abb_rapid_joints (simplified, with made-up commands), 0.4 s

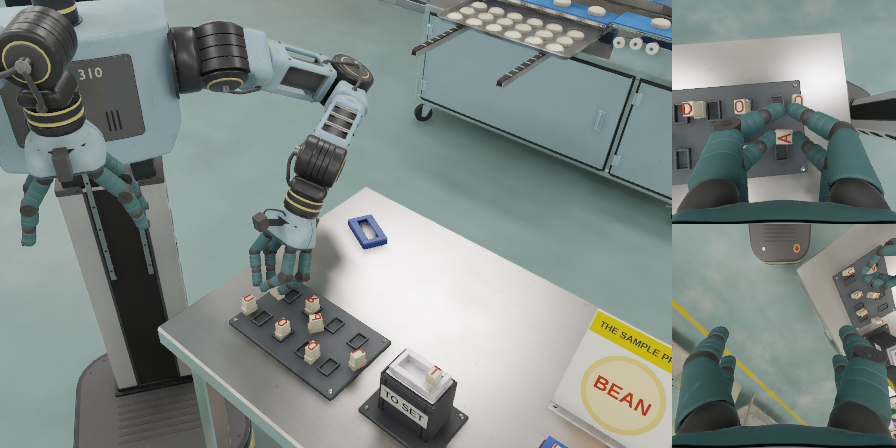R joints 112 10 -83 85 111 -102 -12, 411 27 316, 0 0 -100, 0 100 0, 112, tips 19 -66 131, 19 66 131, -19 66 131, -19 -66 131. L joints -43 57 31 140 -101 73 -126, 325 260 69, 22 -44 -87, -88 -47 1, 1, tips 19 11 129, 19 -7 128, -19 -15 131, -19 16 131. Torso joints 726. Base. Camera 1083 154 813, -75 21 -63, 26 97 2
T_ROB_R: MoveAbsJ [112.2,10.3,-82.9,84.8,111.2,-102.5,-11.8], v10, fine, tool0;
T_ROB_R: g_MoveTo 111.7;
T_ROB_R: Set_thumb [18.6,-65.8,131.2];
T_ROB_R: Set_index [18.6,65.7,131.2];
T_ROB_R: Set_middle [-18.6,65.7,131.2];
T_ROB_R: Set_ring [-18.6,-65.7,131.2];
T_ROB_L: MoveAbsJ [-43.4,56.6,30.7,139.7,-100.9,73.0,-126.3], v10, fine, tool0;
T_ROB_L: g_MoveTo 0.9;
T_ROB_L: Set_thumb [18.6,10.5,129.0];
T_ROB_L: Set_index [18.6,-6.6,127.9];
T_ROB_L: Set_middle [-18.6,-15.0,130.7];
T_ROB_L: Set_ring [-18.6,15.7,130.8];
Set_torso [726.3];
Set_base [0.0,0.0,0.0];

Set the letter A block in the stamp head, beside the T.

T_ROB_R: MoveAbsJ [112.2,10.3,-82.9,84.8,111.2,-102.4,-11.8], v10, fine, tool0;
T_ROB_L: MoveAbsJ [-26.5,80.5,28.6,129.5,-93.7,74.6,-89.5], v300, fine, tool0;
T_ROB_L: g_MoveTo 0.5;
T_ROB_L: Set_thumb [18.6,10.3,128.9];
T_ROB_L: Set_index [18.6,-6.3,127.7];
T_ROB_L: Set_middle [-18.6,-5.3,127.2];
T_ROB_L: Set_ring [-18.6,6.8,127.4];
Set_base [-0.1,-0.1,0.0];
